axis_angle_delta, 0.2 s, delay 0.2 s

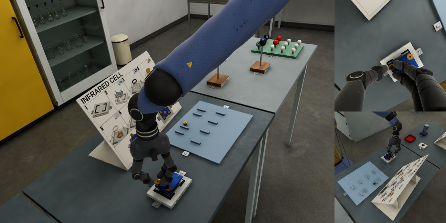R 847 290 61, 0 0 -100, -68 -73 -1, 12, tips 0 -18 177, 15 17 178, -15 17 178. Camera 491 718 684, 46 -69 -57, -86 -49 -10

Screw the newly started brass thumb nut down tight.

position: -0.3 0.2 0.1; rotation: -0.01 -0.01 1.00 38.8; gripper: 1.3; thumb: 0.0 0.0 0.0; index: 0.0 0.0 0.0; middle: 0.0 -0.1 0.0
